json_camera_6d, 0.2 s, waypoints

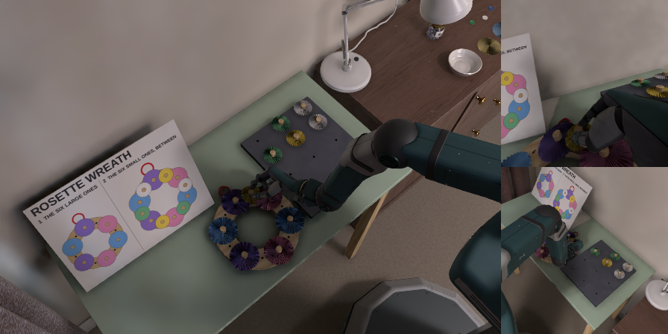R 9 68 1436, -80 44 42, -22 -85 47, 4, tips 16 33 124, 16 58 125, 6 45 63. Base. Camera 2132, -1 -49 -87
{"arm": {"position": [0.009, 0.068, 1.436], "rotation": [-0.566, -0.286, -0.773, -0.218, -0.853, 0.475], "gripper": 0.004, "thumb": [0.016, 0.033, 0.124], "index": [0.016, 0.058, 0.125], "middle": [0.006, 0.045, 0.063]}, "base": [0.000, 0.000, 0.000]}

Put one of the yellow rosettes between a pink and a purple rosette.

{"arm": {"position": [0.009, 0.070, 1.440], "rotation": [-0.567, -0.286, -0.773, -0.216, -0.853, 0.474], "gripper": 0.000, "thumb": [0.017, 0.044, 0.121], "index": [0.018, 0.048, 0.122], "middle": [0.006, 0.045, 0.063]}, "base": [0.000, 0.000, 0.000]}
